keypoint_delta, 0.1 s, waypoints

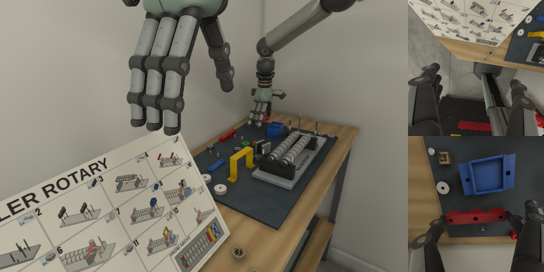R 241 410 1022, -1 100 0, -59 0 -81, 104, tips 0 -63 145, 23 91 138, 0 59 147, -23 91 139. L -14 80 288, 0 100 1, 55 0 83, 126, tips 0 76 145, 23 -74 147, 0 -74 147, -23 -74 147. Base. Camera 473, -3 43 90, 100 6 0

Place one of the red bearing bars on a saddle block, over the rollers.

R517441469461499504538499496t500515502i500491505m500478501r500496502 L501500501499500498499499498 B499500500
